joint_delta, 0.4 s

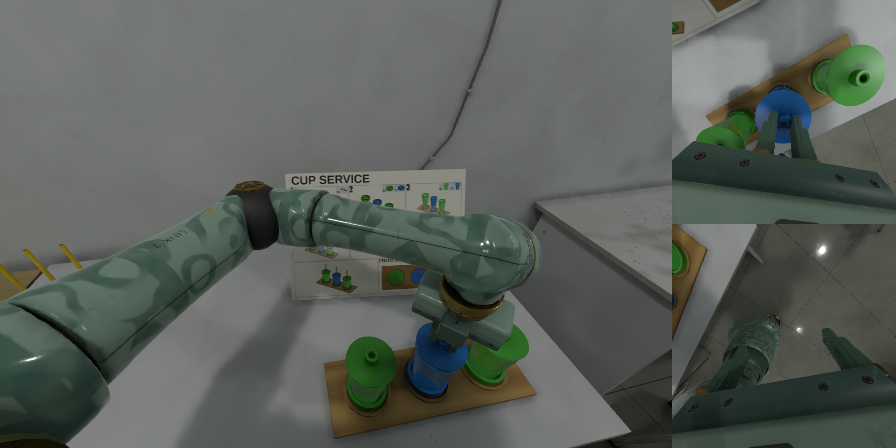R joints 65 83 -33 141 154 -136 111, 324 -336 235, 0 -1 -100, -4 -100 1, 102. L joints 93 12 -84 102 114 -117 123, 461 -10 143, 13 -1 -99, -8 -100 -1, 19. Torso joints 247. Base. Head 27 37. Camera 183 39 540, 71 36 -60, 46 -89 0

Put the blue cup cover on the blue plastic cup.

R501499500500501499501500 L484501497498478507492490 B500500500
